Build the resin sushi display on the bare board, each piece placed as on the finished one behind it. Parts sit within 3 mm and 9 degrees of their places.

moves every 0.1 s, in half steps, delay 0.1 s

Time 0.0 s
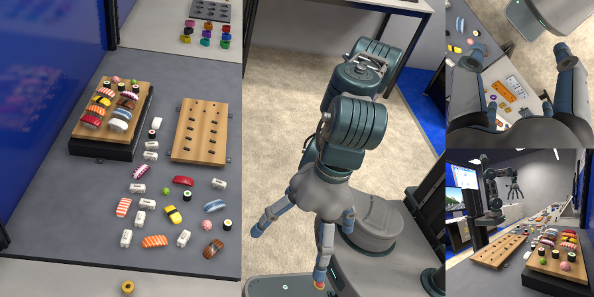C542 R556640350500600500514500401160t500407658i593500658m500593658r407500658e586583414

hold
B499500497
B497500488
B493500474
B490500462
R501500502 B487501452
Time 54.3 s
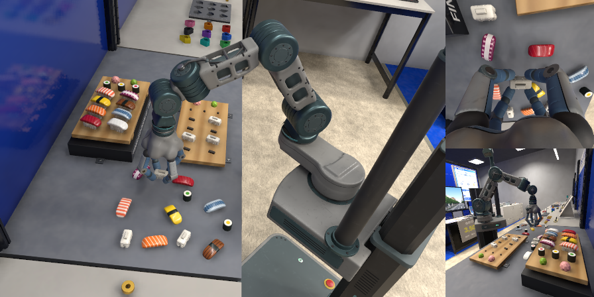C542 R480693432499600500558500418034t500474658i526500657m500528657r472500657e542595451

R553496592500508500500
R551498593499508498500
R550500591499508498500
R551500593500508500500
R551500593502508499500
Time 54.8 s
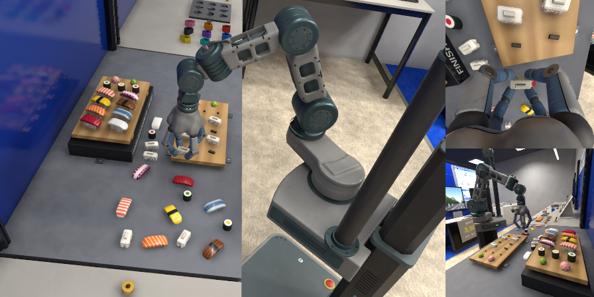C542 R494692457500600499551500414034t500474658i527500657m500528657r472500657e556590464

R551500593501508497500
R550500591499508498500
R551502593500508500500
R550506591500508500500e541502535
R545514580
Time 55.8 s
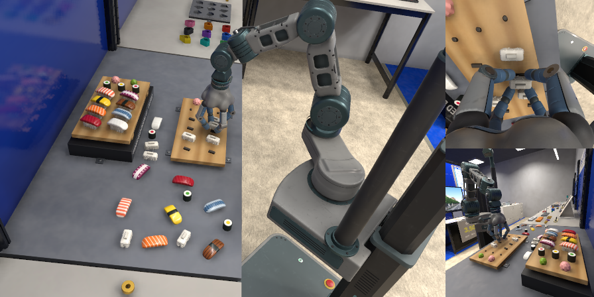C542 R516699497500600499542499409034t500474658i527500657m500528657r472500657e571590480

Rm498488495
Rm498488495
Rm498488495
Rm498488495
Rm498488495
Rm498488495
Rm498488495
Rm498488495
Rm498488495
Rm498488495
R497502499m498488495
R497504499500502500500m498488495
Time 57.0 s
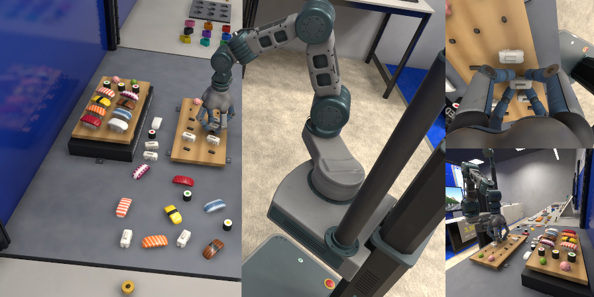C542 R517700497500600500542500409034t500474658i527500657m500528657r472500657e571590481

R498508501m498488495
R501512502m498488495
R500512500m498488495
R500512500m498488495
R500508500m498488495
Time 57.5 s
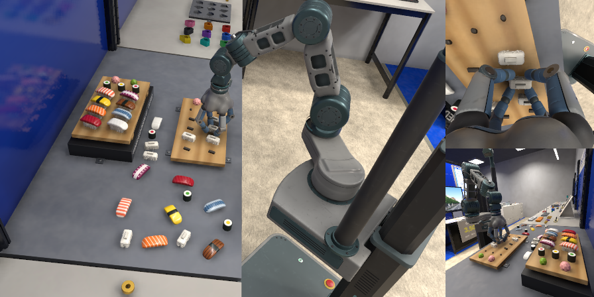C542 R516702498500600500541500409034t500474658i527500657m500528657r472500657e569591481

Rm498488495
Rm498488495r513500495
Rm497488495
Ri491500496m497488495
Rt500504498i495500498m499494498r507500498
Rt500501500i499500500m500501500r501500500
Rt500498500i502500500m500502500r498500500
Rt500496500i504500500m500504500r496500500
Rt500491500i508500500m500508500r492500500
Rt500490500i510500500m500509500r491500500
Ri506500500m500505500r495500500
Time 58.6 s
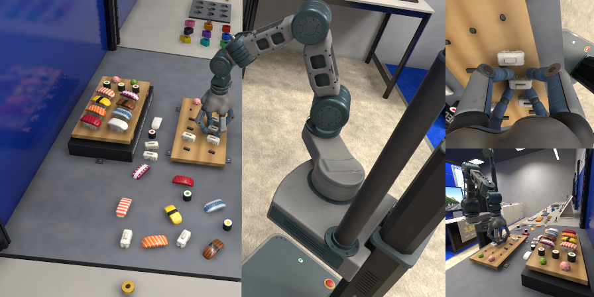C542 R516703497500600500541500409043t500470658i531500657m500532657r468500658e569591481

Ri502500500m500501500r499500500
R499486498t500500499
R499464496500502500500t500501500
R488456476500506500500t500502500
R474462445500514500500
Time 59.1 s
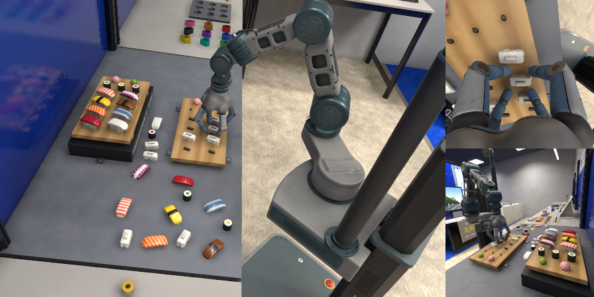C542 R516700497500600500540500408054t500463657i536500657m500536657r464500658e571590480

R459476419500520500500
R456488407500524500500
R454496403499526498500
R452500404497528499500
R452502404498530501500
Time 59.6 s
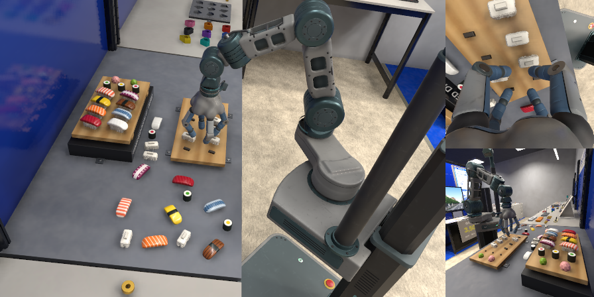C542 R506694477500600500522500403053t500464658i536500657m500536657r464500658e566589472

R454500403500532500500
R454500403500534500500
R452500404500534500500
R453500406500534500500
R452500404498536501500
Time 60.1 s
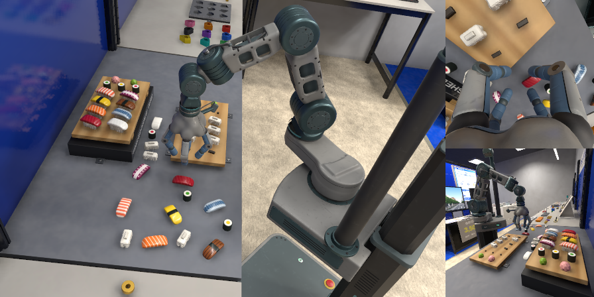C542 R494694450500600500492500400053t500464658i536500657m500536657r464500658e554590460

R454500403498536501500e454520454
R454500403501536502500
R455500405501534502500
R452500404498534501500
R452500404498532501500
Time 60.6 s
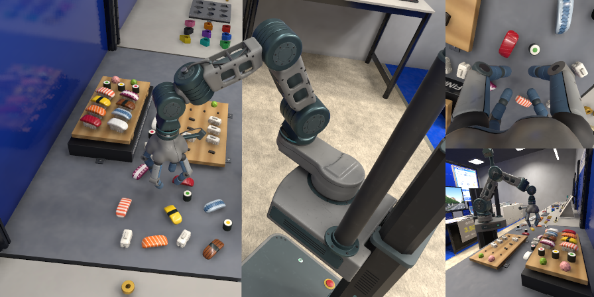C542 R481694424500600500460500408053t500464658i536500657m500536657r464500658e541595446

R453500406501532502500
R454502403501530502500
R454506403500528500500
R457514411498524501500
R462526422499520503500
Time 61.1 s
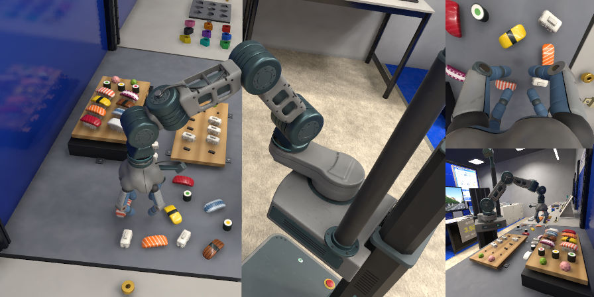C542 R468694398501600500436501424053t500464658i536500657m500536657r464500658e528603429

R473532441501516502500
R482536464500512500500
R490530482498508501500
hold
hold
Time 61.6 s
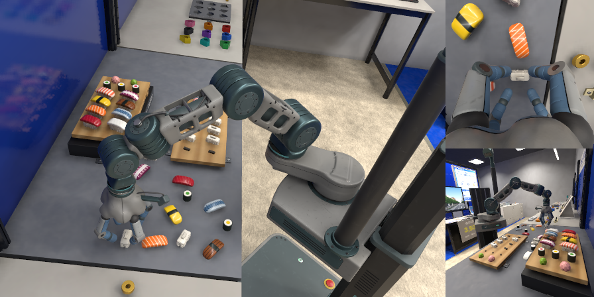C542 R462703384501600500425501433053t500464658i536500657m500536657r464500658e520611417

hold
hold
hold
R501514502501498502500
R501530502
R501534502
